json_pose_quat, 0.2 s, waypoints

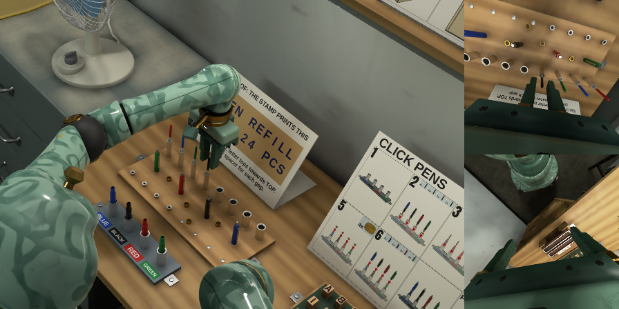R 349 6 243, 0 0 -100, 0 100 0, 110. L 453 600 108, -1 1 -100, -50 87 1, 22. Base. Camera 166 -478 1159, 22 70 -68, 97 -21 10
{"right": {"position": [0.349, 0.006, 0.243], "rotation": [0.000, 0.000, 1.000, 0.000], "gripper": 0.110}, "left": {"position": [0.453, 0.600, 0.108], "rotation": [0.002, 0.258, -0.966, -0.004], "gripper": 0.022}, "base": [0.000, 0.000, 0.000]}

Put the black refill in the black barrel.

{"right": {"position": [0.349, 0.007, 0.243]}, "left": {"rotation": [0.006, 0.256, -0.967, -0.003], "gripper": 0.000}}
